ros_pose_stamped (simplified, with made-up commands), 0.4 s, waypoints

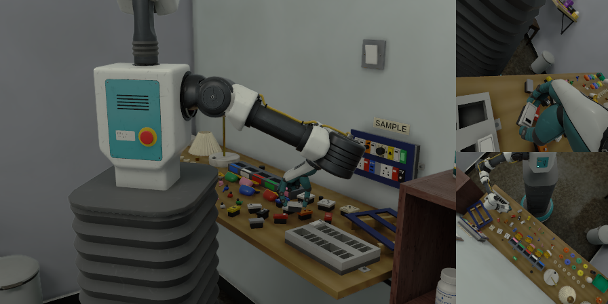R 310 -350 97, 0 0 -100, -2 100 0, 43, tips 15 16 124, 24 74 125, 6 73 125, -11 43 56, -22 42 51. Base. Camera -1187 -515 682, 93 24 -27, 24 -97 -1
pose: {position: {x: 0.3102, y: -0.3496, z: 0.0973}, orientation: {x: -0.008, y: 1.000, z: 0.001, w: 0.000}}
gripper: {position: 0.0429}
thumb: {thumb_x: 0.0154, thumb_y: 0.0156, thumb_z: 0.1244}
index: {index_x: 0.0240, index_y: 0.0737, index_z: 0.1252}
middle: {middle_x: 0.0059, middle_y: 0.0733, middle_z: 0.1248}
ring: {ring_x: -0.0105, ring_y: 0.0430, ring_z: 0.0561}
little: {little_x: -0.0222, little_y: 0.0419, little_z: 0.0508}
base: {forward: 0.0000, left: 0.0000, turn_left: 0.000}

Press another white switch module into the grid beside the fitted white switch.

pose: {position: {x: 0.2838, y: -0.3969, z: 0.0959}, orientation: {x: -0.242, y: 0.970, z: 0.000, w: -0.002}}
gripper: {position: 0.0279}
thumb: {thumb_x: 0.0161, thumb_y: 0.0352, thumb_z: 0.1213}
index: {index_x: 0.0233, index_y: 0.0652, index_z: 0.1235}
middle: {middle_x: 0.0056, middle_y: 0.0628, middle_z: 0.1213}
ring: {ring_x: -0.0108, ring_y: 0.0433, ring_z: 0.0560}
little: {little_x: -0.0218, little_y: 0.0419, little_z: 0.0507}
base: {forward: -0.0001, left: 0.0000, turn_left: 0.000}
